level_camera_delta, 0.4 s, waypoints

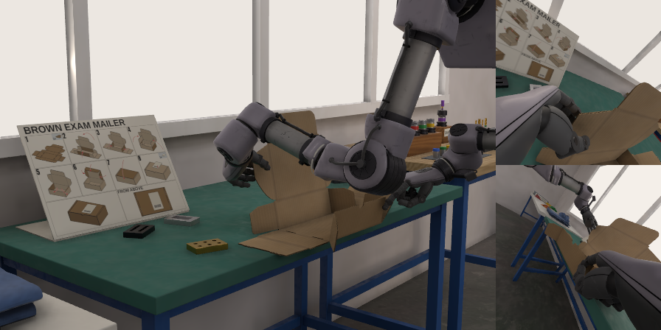R 405 392 1624, -35 93 -6, -92 -36 -15, 0, tips 33 78 94, 26 110 122, 5 40 64, -11 38 58, -27 36 55. L 27 259 1556, 66 42 62, 73 -19 -65, 24, tips 15 -27 124, 22 -67 125, 5 -66 125, -12 -65 122, -32 -66 109. Base. Camera 1221, 0 16 99, 100 0 0

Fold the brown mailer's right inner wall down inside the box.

R500500500t500501501i500500499m500500500r500500500l500500500 L500500500500500500487t500494500i500508500m500508500r500508500l502508500 B500500500
